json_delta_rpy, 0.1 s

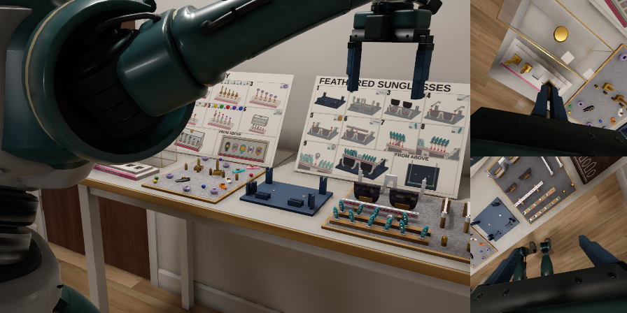R 489 -257 297, 0 0 -100, 0 -100 0, 110. L 334 432 129, 0 0 -100, 70 -71 0, 7. Base. Camera -120 -647 376, 58 76 -28, 79 -61 1

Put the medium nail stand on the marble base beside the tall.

{"left": {"position": {"x": -8.3, "y": 4.4, "z": -16.2}, "rotation": {"roll": 0.0, "pitch": -0.1, "yaw": 1.0}, "grip": 0.00}}
